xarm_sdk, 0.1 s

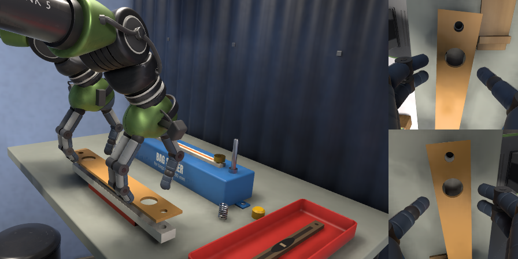R 367 -145 77, -4 0 -100, -100 0 4, 61, tips 0 -40 145, 12 39 147, -12 38 147. L 365 56 77, -4 0 -100, 100 0 -4, 61, tips 0 40 146, 12 -39 146, -12 -39 146. Base. Camera 83 -554 313, 66 71 -26, 74 -67 7
right.set_servo_cartesian([366.9, -145.0, 76.9, 177.8, 0.2, -90.1])
right.set_gripper_position(413)
right.move_thumb(0.0, -39.7, 145.5)
right.move_index(11.5, 39.0, 146.6)
right.move_middle(-11.5, 38.5, 146.6)
left.set_servo_cartesian([365.2, 56.2, 76.6, -177.7, -0.1, 90.2])
left.set_gripper_position(414)
left.move_thumb(0.0, 39.5, 145.6)
left.move_index(11.5, -38.8, 146.4)
left.move_middle(-11.5, -39.3, 146.3)
base.move(0.0, 0.0, 0.0)

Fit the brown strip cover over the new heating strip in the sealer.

right.set_servo_cartesian([366.5, -144.6, 62.4, 177.7, 0.2, -90.1])
right.set_gripper_position(406)
right.move_thumb(0.0, -38.7, 145.5)
right.move_index(11.5, 38.0, 146.6)
right.move_middle(-11.5, 37.5, 146.6)
left.set_servo_cartesian([365.7, 57.0, 63.1, -177.7, -0.1, 90.2])
left.set_gripper_position(406)
left.move_thumb(0.0, 38.5, 145.5)
left.move_index(11.5, -37.8, 146.4)
left.move_middle(-11.5, -38.3, 146.3)
base.move(0.1, 0.1, 0.0)
